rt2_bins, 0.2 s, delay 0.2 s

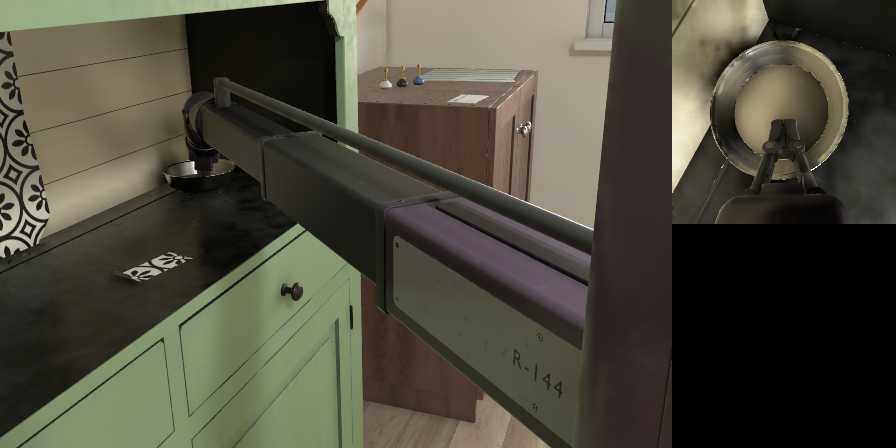R 1272 25 36, 67 -8 -74, -26 -96 -13, 1. Camera -110 292 402, 88 -35 -33, -38 -93 -3

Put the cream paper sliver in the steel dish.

0 128 128 128 128 128 128 198
